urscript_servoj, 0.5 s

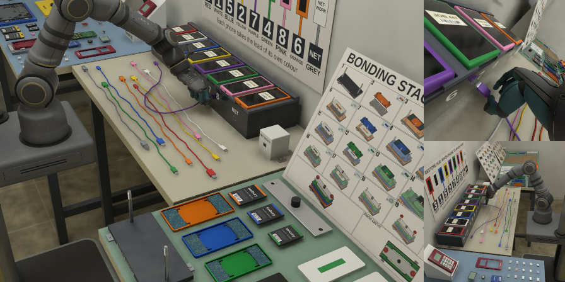R joints 23 22 24 109 -61 47 124, 519 -97 27, 23 8 -97, 20 -98 -4, 8, tips 14 25 90, 15 54 92, 6 36 62. Torso joints 474. Base. Camera -147 -1376 802, 41 74 -54, 88 -47 2
servoj([0.3971, 0.3757, 0.4174, 1.9071, -1.0581, 0.8134, 2.1633])
rq_move(231)
set_thumb([0.014, 0.025, 0.090])
set_index([0.015, 0.054, 0.092])
set_middle([0.006, 0.036, 0.062])
set_torso([0.474])
set_base([0.000, 0.000, 0.0000])

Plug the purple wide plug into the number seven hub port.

servoj([0.3345, 0.4085, 0.4077, 1.8659, -1.0465, 0.9339, 2.2817])
rq_move(233)
set_thumb([0.016, 0.026, 0.090])
set_index([0.015, 0.054, 0.091])
set_middle([0.006, 0.037, 0.062])
